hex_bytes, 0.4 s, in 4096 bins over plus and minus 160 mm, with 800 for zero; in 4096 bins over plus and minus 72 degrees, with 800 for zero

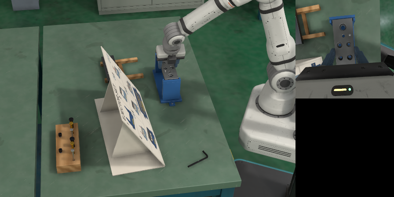R 97 1238 1632, -6 93 37, 99 0 15, 56. Base. Camera 2195, 1 66 75, 100 -1 0

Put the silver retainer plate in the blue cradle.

7FD8068247FE7FF80559C800800800
